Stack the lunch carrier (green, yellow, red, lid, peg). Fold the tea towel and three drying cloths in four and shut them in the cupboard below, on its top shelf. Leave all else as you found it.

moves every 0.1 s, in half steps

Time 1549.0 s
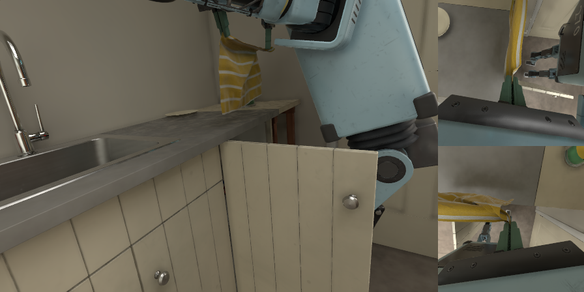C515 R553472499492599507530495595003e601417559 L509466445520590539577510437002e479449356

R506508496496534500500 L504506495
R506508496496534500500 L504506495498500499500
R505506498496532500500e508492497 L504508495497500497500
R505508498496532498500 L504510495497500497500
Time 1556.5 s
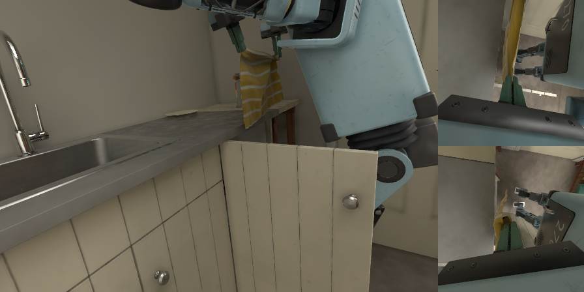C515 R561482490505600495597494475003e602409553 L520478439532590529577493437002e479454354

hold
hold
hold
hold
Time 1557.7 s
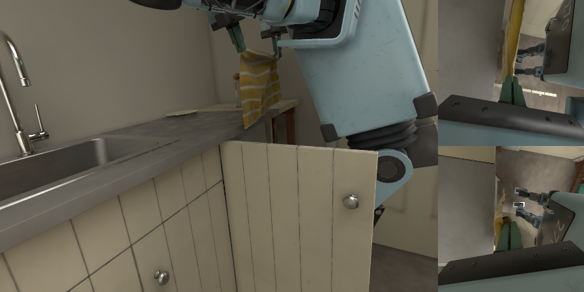C515 R561482490505600495597494475003e602409553 L521478439532590529577493437002e479454354

hold
hold
hold
hold
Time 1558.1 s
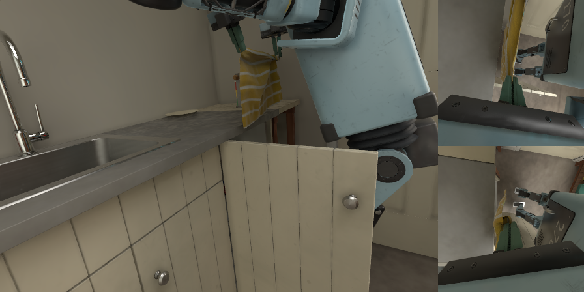C515 R561482490505600495597494475003e602409553 L521478439532590529577493437002e479454354

hold
hold
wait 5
R502506501 L498504499
R500514500499500497500 L498510499498500499500
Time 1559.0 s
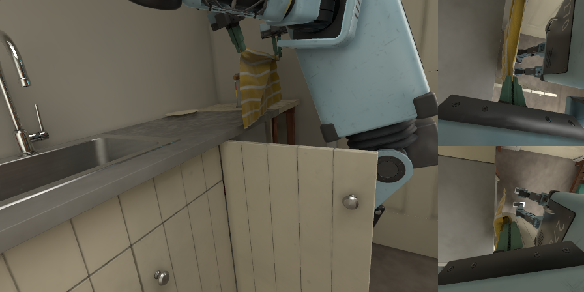C515 R561482490505600495597494475003e602409553 L520479439532590529577493437002e479454354

R497532501498500495500 L499524502497500497500
R497548503498500495500 L498538504495500496500
R497562503496502494500 L496548505494500493500e498518499
R495566502494502493500 L496550505494500493500e499516497
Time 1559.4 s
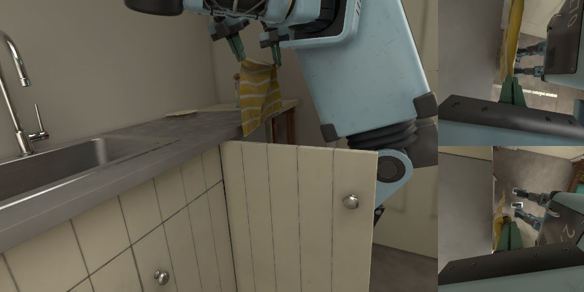C515 R561490490508599494596490475003e597413555 L520485440534590527577490437002e479457354

R495568502494500493500 L496552505494500493500
R497566503494500493500 L496552505492500492500
R497560503492502492500 L492550508492500492500
R497552503493502491500 L490550509492500492500
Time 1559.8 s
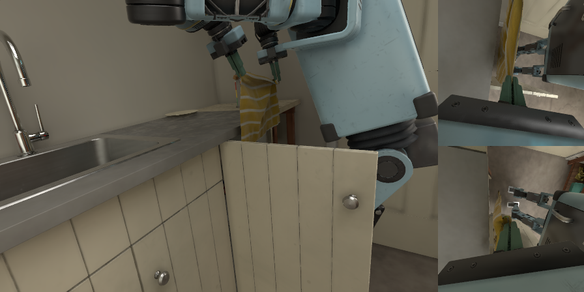C515 R559506490515598488595483475002e589422557 L519497441540589522576481438002e478462355

R497548503493502491500e476530505 L488550508493500491500
R497546503493504491500 L485548509493500491500
R495544507495504491500 L484548513492500492500
R492540509495504491500 L480546516492500492500
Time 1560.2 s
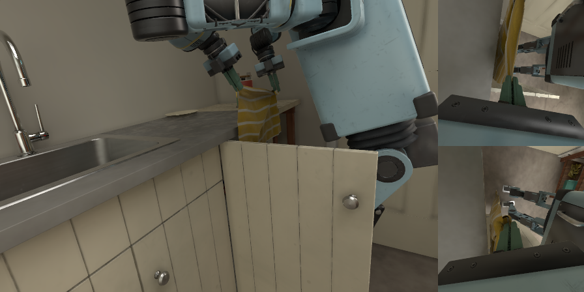C515 R558516491521596483593475474002e584429559 L516508443546587517574472439002e477467358

R480532517495504491500 L468540523494498493500
R470524524497506492500 L458536532494498493500
R465520531499506493500 L453534539495500496500e487512540
R462518534498506495500 L450532542497500497500e487512545
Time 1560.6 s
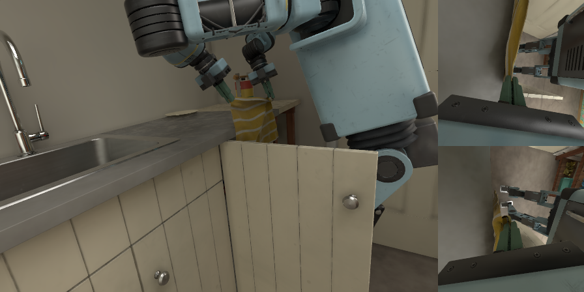C515 R552522496526594479590468471002e582436560 L508517450551585513573466441002e475471365

R459516535498506495500 L447530543497500497500e487512545
R456514536500506496500 L448528541497500497500
R453512539502504496500 L447522543498500499500
R452512541501504498500e485512494 L447518543
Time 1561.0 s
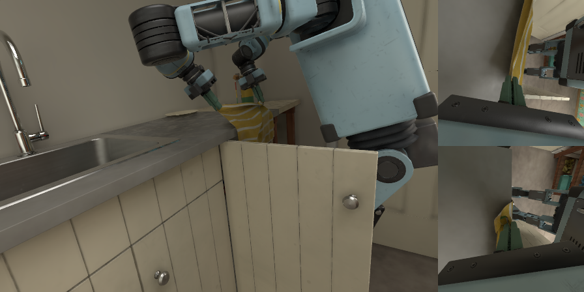C515 R543525504529593477588465468002e580441561 L497523459553584512572463441002e472474375

R452512541501504498500 L447516543
R450510542503504499500 L447516543
R447510543503504499500 L447516543
R449510543503506499500 L447512543
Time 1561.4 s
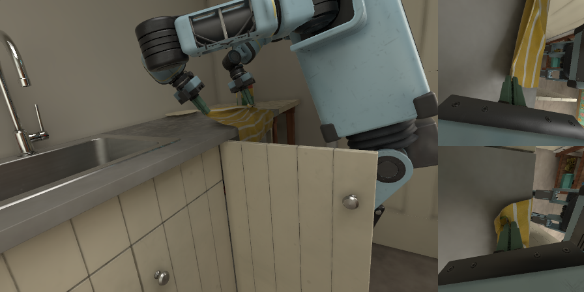C515 R533527512529593476587464466002e577445560 L486526467553584512572463441002e471476386

R451510542 L447512543e500498556
R451510542502504501500 L450512542e502496555
R453508539504504502500 L454510537501500503500
R459508535506504502500 L458510532503500503500
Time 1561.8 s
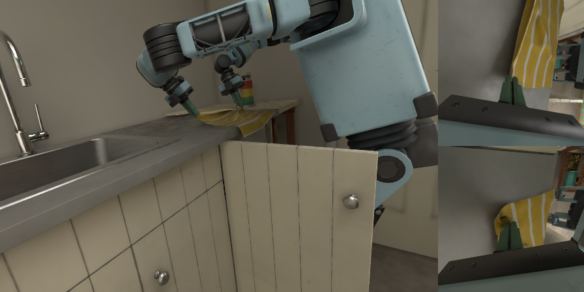C515 R521529522528593476585464462002e573449557 L474529477553584512572463441002e472476398

R461506531506504502500 L459508530502500505500
R462506532506504502500e480508485 L461508531502500505500
R462508532505504504500e480506485 L461508531504500506500
R462508532507504505500 L461508531504498506500
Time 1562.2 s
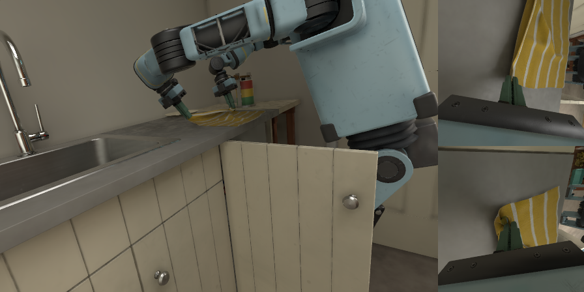C515 R512530528526594479585467459002e568451554 L465531484550585514573467440002e473477408

R462506532507504505500 L461506531504498506500
R462504532505502504500 L461506531504500506500
R465506531506502502500 L464506528
R469506526506504502500 L469506526503500503500
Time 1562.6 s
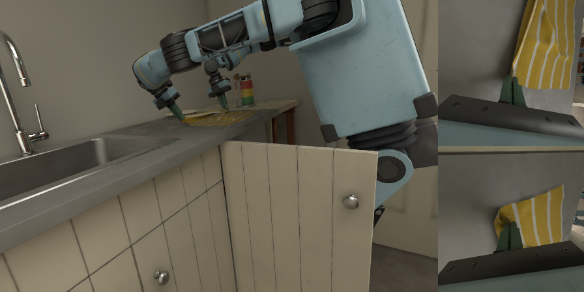C515 R504532535523596481585471456002e564455551 L457533491548586516574470440002e477477420

R480504517 L478504517
R490502509 L488502508
L495500502499500502500
R499500502
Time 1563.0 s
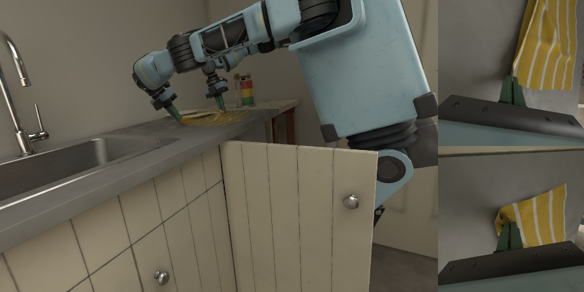C515 R501532537522596482585473454002e563456549 L454533493547587517574472439002e479476426

hold
hold
hold
R500500500500500500510
R500500500500500500506
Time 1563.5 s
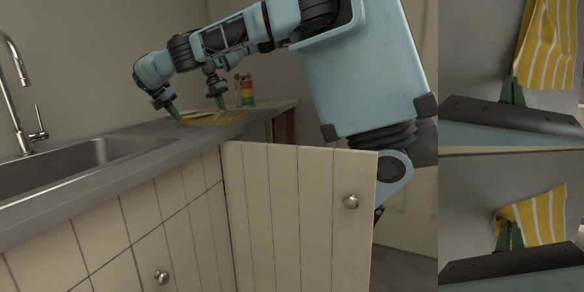C515 R501532537522596482585473454012e563456549 L454533493546587517575472440002e479476426

R498500499500500500503
hold
R499498497500500500508
R499498497
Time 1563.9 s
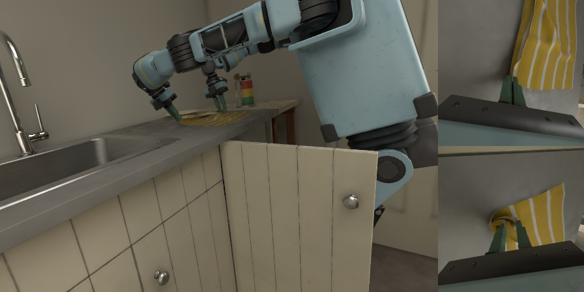C515 R501532537522596482585473454023e562456549 L454533493546587517575472440002e479476426

R498498499500500500507
R498498499
R498494499500500500505
R498484499
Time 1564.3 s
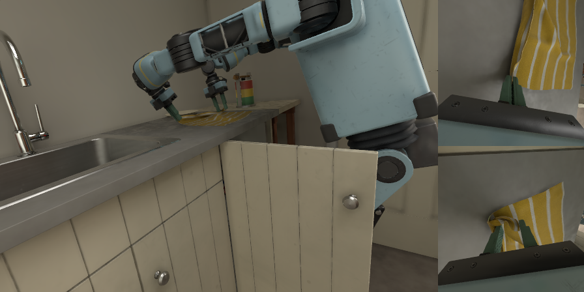C515 R501531537522596482585473454035e562456549 L454533493546587517575472440002e479476426

R498474499500500500505
R501468503501498503500
R505468509502496505505e512468507
R512468518505490509500e523462517
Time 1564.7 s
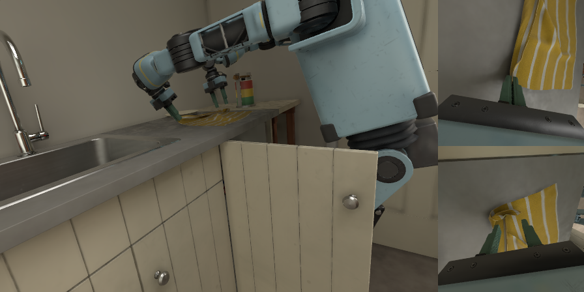C515 R501525538520597484586475455045e564452550 L454533493546587517575472440002e479476426

R518470525508484512505
R521476526509482515500
R519474526508484517500
R516484518506488511500
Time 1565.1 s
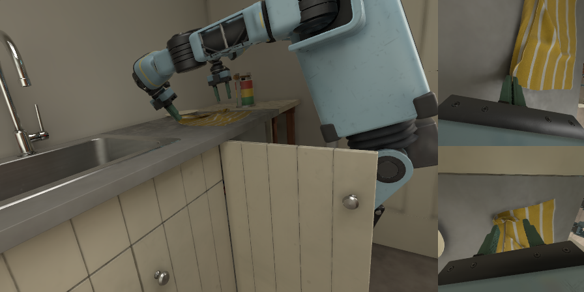C515 R505519543511599492593487465050e573444556 L454533493546587517575472439002e479476426

R509492510504492506500
hold
hold
hold
hold
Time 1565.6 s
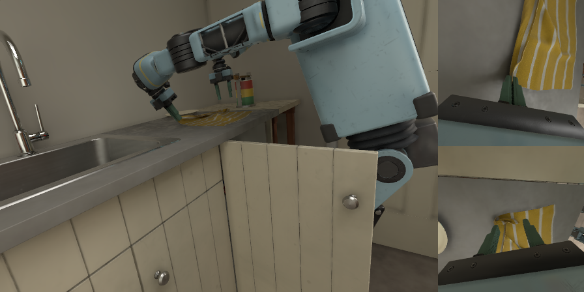C515 R506518544508599494594490468050e575443558 L454533493546587517575472440002e479476426

R502500501500498500500 L499500502
R502500501501494503500 L497502503501500503500
R501500498502486505500 L493502506503500503500
R502500496502478505500 L492502509503500503500
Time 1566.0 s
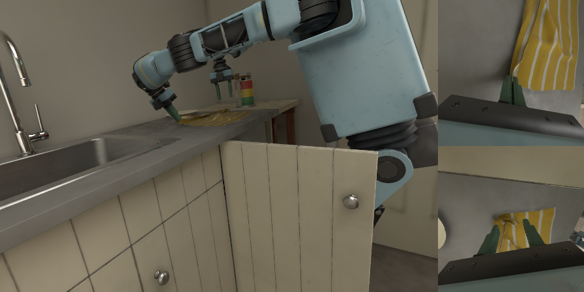C515 R506518544506600495597493476050e576442558 L453533494545588518575474439002e479476427

R503502497504474506500 L491504511503500503500
R503502499503472508500 L488504512505500504500
R503502499503470508500e509492504 L486504512504500506500
R503500497504470506500 L488504512502500505507
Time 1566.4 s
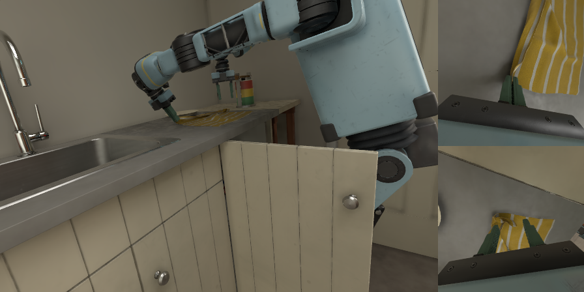C515 R507518544501600499600499497050e578442559 L451534497542589520576478438003e482476431

R503500497503470503500 L492502509
R503504497501470503500 L496502505502500501507
R501504498499472502500
R501502498500472500500 L496500498500500500508
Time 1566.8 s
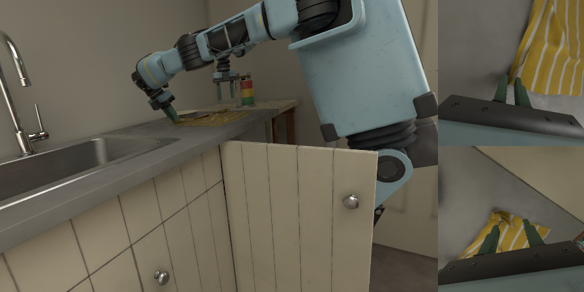C515 R507519543500600500598500519050e579442560 L450534498541589521576479438021e485475436

R501502498500472500500 L498500499
R503502499500472500500 L499498502500500500507
R504502500500472500500 L497496501
R503502497500470500500 L498494499
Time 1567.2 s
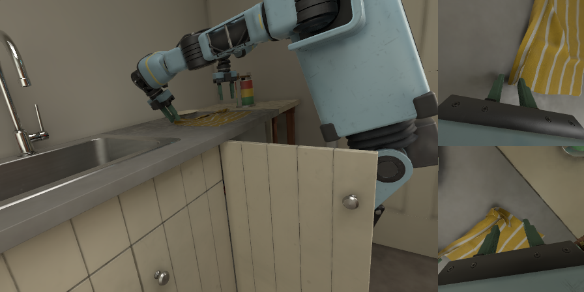C515 R508519543500600500592500540050e580443561 L449534498541589521576479438030e487474439

R502502496500470500500e500498500 L497490497e492496492
R501502498500470500500 L497488497e483496480
R501500498500468500500 L498484495e479494472
R503502499500468500500 L499484493e480494470
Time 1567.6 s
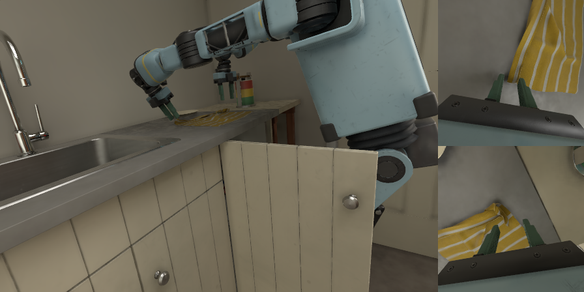C515 R508519543500600500579500561050e580443561 L449531497541589521576479438030e484473435

R503502499500468500500 L500482496e482494475
R503504497501468498500 L500484496e487494479
R503502499500468500500 L498482495
R501502498500468500500 L498480495
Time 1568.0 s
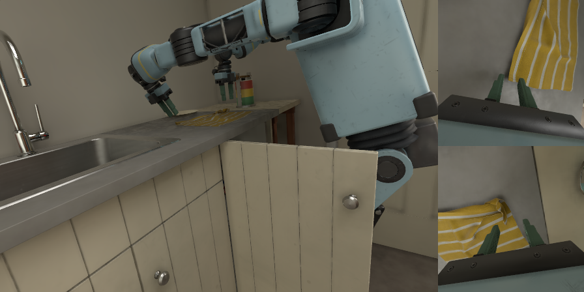C515 R509520542500600500562500578050e580444562 L448527496541589521576479439030e481472431

R500504500500470500500 L501482494500498500500
R501502498500468500500 L507484494499496502500
R503502499500468500500 L512488492501490503500
R503502499500468500500 L520492493500486504497
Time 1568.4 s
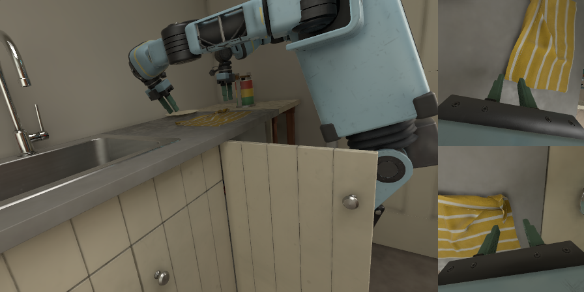C515 R509521542500600500542500591050e580446563 L450524494538589523580481443030e477471422

R502502501500468500500e502500501 L527494494500482504500
R502502501500468500500 L531494494500482504500
R502502501500468500500 L531494494500480504500
R503504499500466500500 L531496494501480507500
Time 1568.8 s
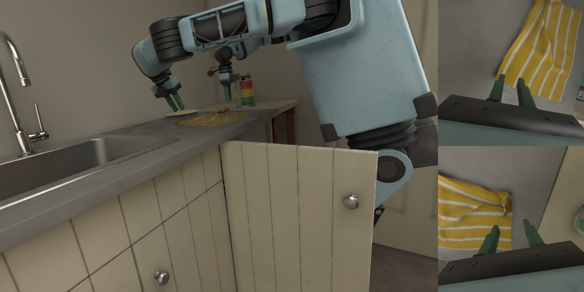C515 R509521542500600500518500598050e581447563 L457523493530591528588485455027e473470409

R501502498500466500500 L531494494501480507500
R502502501500468500500 L533492494502480505500
R502504501500468500500 L531494494500480504497
R502504501500466500500e500500500 L531494494500480504500
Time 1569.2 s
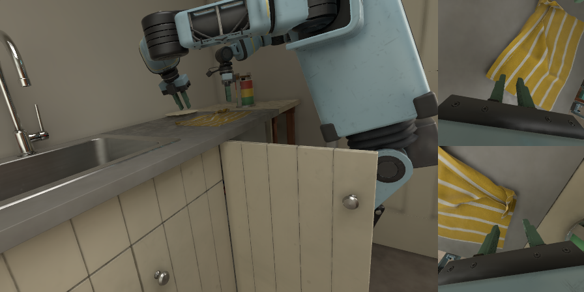C515 R510522542500600500493500600050e581448564 L464521492521592533594489469024e471469399

R502502501500468500500 L531494494499482506500
R502500501500468500500 L529492493501480507500
R503504499500468500500 L529494493502480505500
R503502499500468500500 L530494491500480504497e497484481
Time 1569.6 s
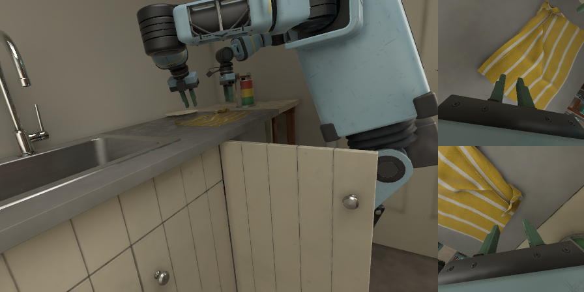C515 R510522542500600500468500595050e582449564 L470520490512592536598494483021e470467394

R502502501500466500500 L530494491499480506500e498482484
R501502503500468500500 L529492493499480506500e500486489
R500502500500470500500 L528492495500482504500e501488494
R502504501500474500500 L524496495500484504500
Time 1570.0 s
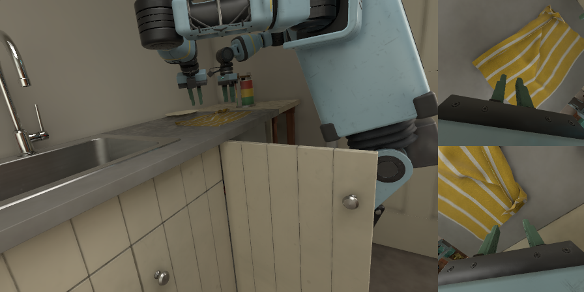C515 R510523542500600500446500584050e582450564 L477518489502593537600499498021e470464391

R502504501500482500500 L515500496500490504500
R500500500500490500500 L508498497501494503500
hold
hold
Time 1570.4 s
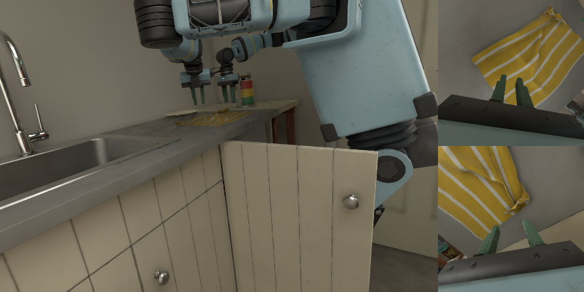C515 R511523542500600500441500581050e582450565 L478518488499593538600500502021e470463390

hold
R500500500500498500500 L506500502
R500498500500494500497 L508500506500498500500
R498498499500484500500 L518502510500494500500
R498500499500476500500 L528504516502492501497
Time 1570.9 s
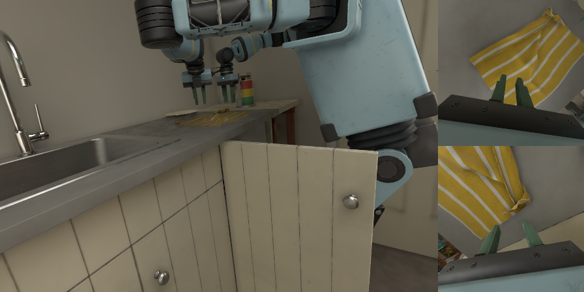C515 R510523542500600500436500577047e582451565 L480518489498593538600500504021e470463392

R497500497500472500500e497494497 L534506521502490501500
R497500497500470500497 L538506523503488499500
R497498497500468500500 L541504522503488499500
R499502497500468500500 L541506522502488501500
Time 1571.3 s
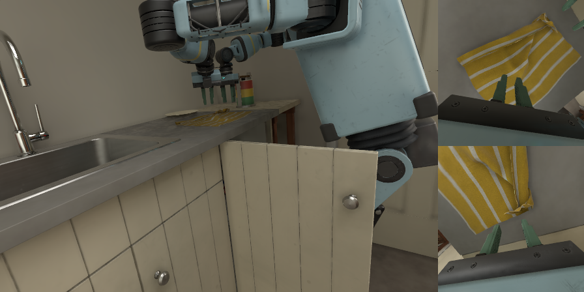C515 R510523542500600500421500561044e581450564 L488519494495592539599500512018e471464398

R496498498500468500500 L540504524504488502500
R496498498500466500496 L538506523504488502497e505498535
R497500497500466500500 L539506521503490499500
R497500497500468500500 L539504521503490499500
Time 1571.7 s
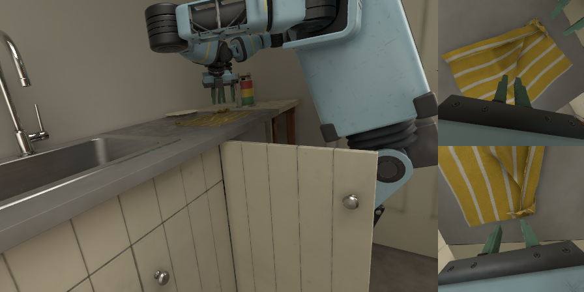C515 R509523541500600500408500539040e581451564 L497521499491591540598500521015e472464406

R496500498500468500500 L538504523502488501500
R496500498500468500496e498500499 L540504524502488501500
R499500497500468500500 L538506523502488501500
R497500497500468500500 L536506522504488502500
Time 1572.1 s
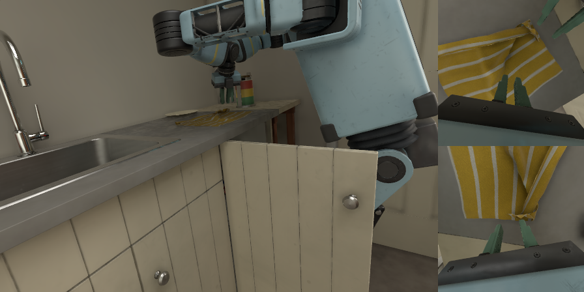C515 R509523541500600500402500518036e580452564 L505521503488590541596500529015e474466415

R497500497499466502500 L535506524504488502500
R499504497500466500500 L534510523502490501500e516502539
R499504497500466500500 L531510524502490501500
R497504497500466500500 L528508525504490502500
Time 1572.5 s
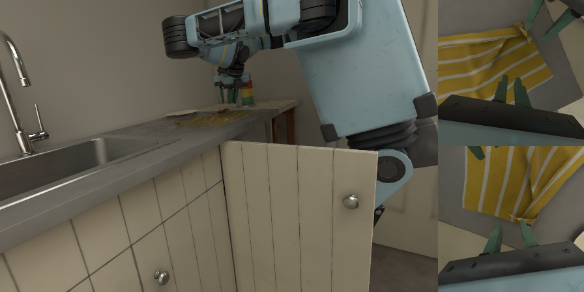C515 R508523540500600500401500489036e580453564 L513523509482589541593501538015e477467424

R499506497500466500500e496500498 L529512523502488501500
R497504497500466500500 L529510523502488501500
R499504497500466500500 L529510523504490502500
R499504497500466500500 L528510525504490502500
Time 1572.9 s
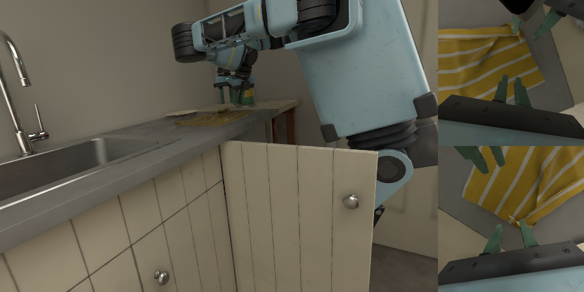C515 R508524539500600500406500467036e579454563 L518525514479589541589501545015e482469433

R499504497500466500500 L528510525502490501500
R497504497500466500500 L529510523502490501500
R497506497500466500500 L529510523504488502500e528504536
R499506497500466500500 L529508523504488502500
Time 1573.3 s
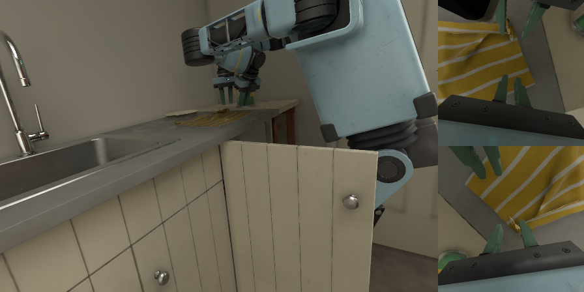C515 R507525539500600500420500441036e579455563 L526528520474587541585500553015e488471441

R499506497499468502500 L527508523502490501500
R499510497500472500500e498502499 L524514519502492501500
R499514497500482500500e496502498 L517516516502494501500
R499520497500490500500e496508498 L509516510
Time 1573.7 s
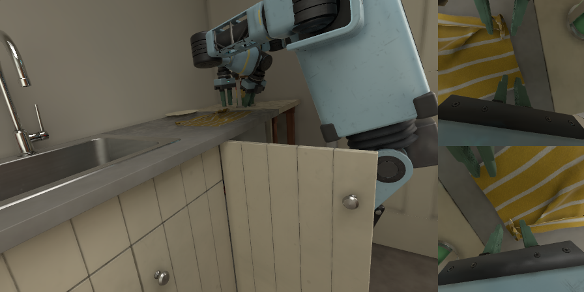C515 R507527538500600500433500426036e578456563 L531530524471587541581500558015e493474447

R500524500 L506518507
R500524500 L504518506
R500524500 L503518503
R500520500 L501516503
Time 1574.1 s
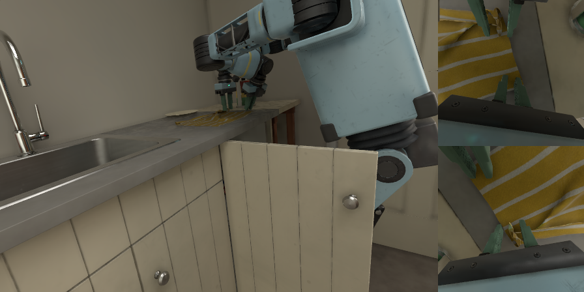C515 R507532538500600500435500424036e578459563 L532534526471587541581500559015e495476448

R500516500 L501512503
R500508500
L500502500
hold
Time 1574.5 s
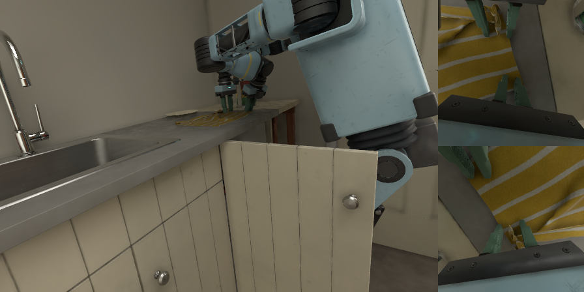C515 R507535538500600500434500424036e577460563 L532536526471587541581500559015e495477448

hold
hold
R500502500500500500493
hold
hold
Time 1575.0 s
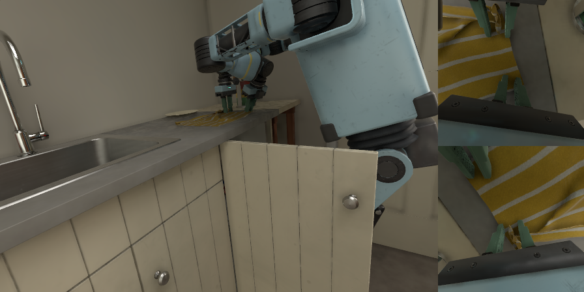C515 R507535538500600500434500424029e577460563 L532536526471587541581500559015e495477448

hold
R498498499500500500493
hold
R500500500
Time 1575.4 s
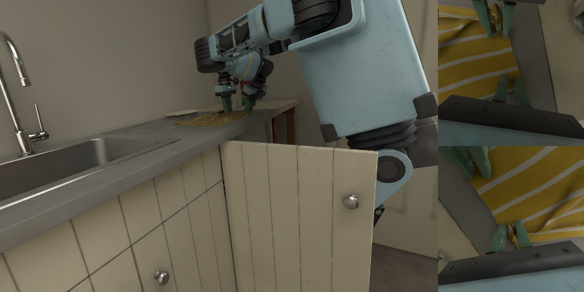C515 R507535538500600500434500424022e577460563 L532536526471587541581500559015e495477448

hold
R500500500500500500493
R500500500
hold
hold
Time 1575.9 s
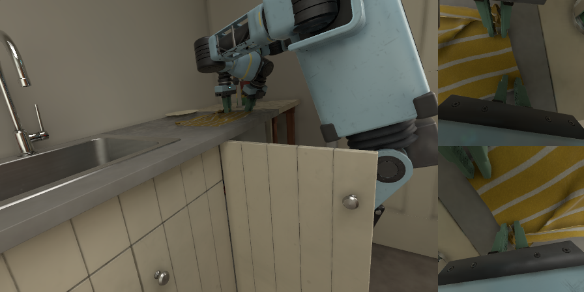C515 R507535538500600500435500424015e577460563 L532536526471587541581500559015e495477448

R500500500500500500494
hold
R500500500500500500497
hold
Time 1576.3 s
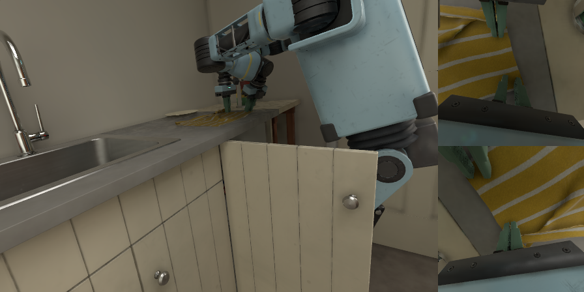C515 R507535538500600500435500424002e577460563 L532536526471587541581500559015e495477448

R500500500500500500506
hold
hold
hold
R500500500500500500495
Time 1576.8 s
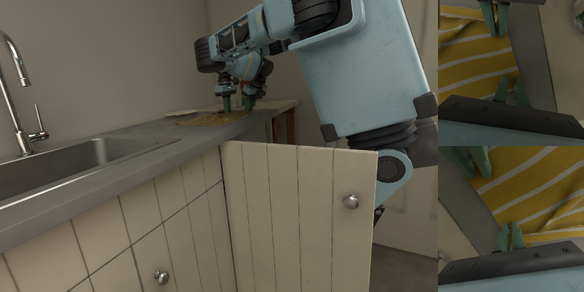C515 R507535538500600500435500424007e577460563 L532536526471587541581500559015e495477448

hold
hold
hold
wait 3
L500504500
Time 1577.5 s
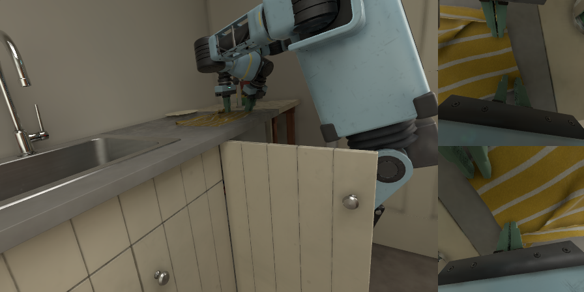C515 R507535538500600500434500424002e577460563 L532536526471587541581500559015e495477448

hold
L500504500
L500504500500500500497
L500506500500500500496
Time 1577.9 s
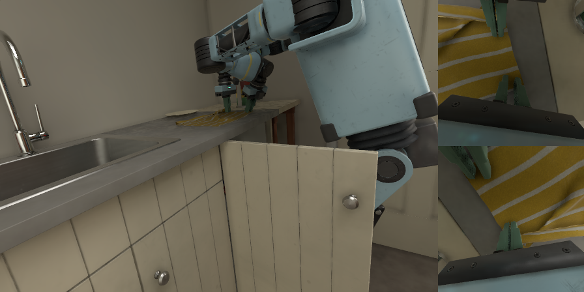C515 R507535538500600500434500424002e577460563 L532537526471586541581500559011e495477448

hold
L500506500500500500503
hold
hold
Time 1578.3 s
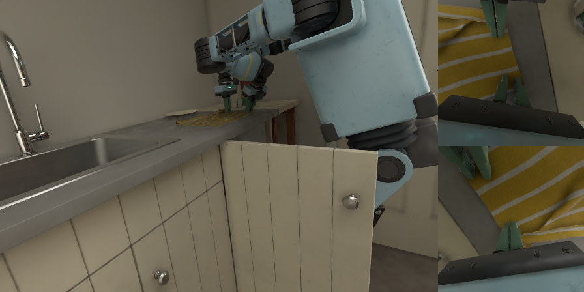C515 R507535538500600500434500424002e577460563 L532537526470586541581500559014e495477448

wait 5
R499498502500504500500
R498494504500508500500
R497490503500514500500
R496490505500516500500
